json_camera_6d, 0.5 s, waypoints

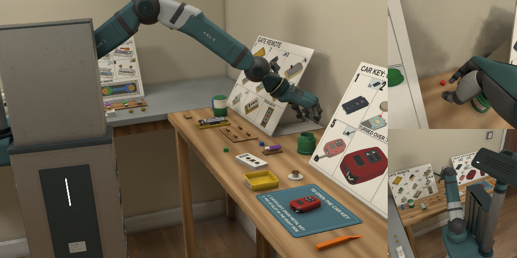R 354 -30 1402, 35 69 64, 82 11 -56, 14, tips 15 26 124, 15 67 126, 7 44 74. Base. Camera 514, -7 -94 -32
{"arm": {"position": [0.354, -0.030, 1.402], "rotation": [0.455, -0.720, 0.524, 0.820, 0.110, -0.561], "gripper": 0.014, "thumb": [0.015, 0.026, 0.124], "index": [0.015, 0.067, 0.126], "middle": [0.007, 0.044, 0.074]}, "base": [0.000, 0.000, 0.000]}

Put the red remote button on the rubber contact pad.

{"arm": {"position": [0.393, -0.012, 1.408], "rotation": [0.452, -0.720, 0.526, 0.819, 0.101, -0.565], "gripper": 0.014, "thumb": [0.015, 0.026, 0.124], "index": [0.015, 0.067, 0.126], "middle": [0.007, 0.044, 0.073]}, "base": [0.000, 0.000, 0.000]}
